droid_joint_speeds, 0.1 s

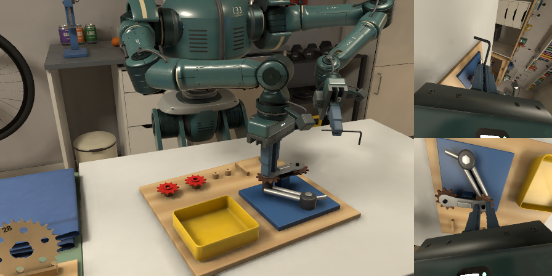R joints 79 9 -74 59 -107 97 18, 568 -47 887, 0 0 -100, 51 -86 0, 14. L joints 104 57 -126 126 9 -40 4, 515 160 926, 80 -35 -49, 45 -19 87, 3. Torso joints 346. Base. Camera 1187 -393 1271, -87 29 -41, 32 95 -1

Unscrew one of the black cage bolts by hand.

[-0.07, -0.01, 0.13, 0.01, -0.11, 0.07, 2.20, 0.88, 0.00, 0.00, 0.00, 0.00, 0.00, 0.00, 0.00, 1.00, 0.000, 0.000, 0.000, 0.00]
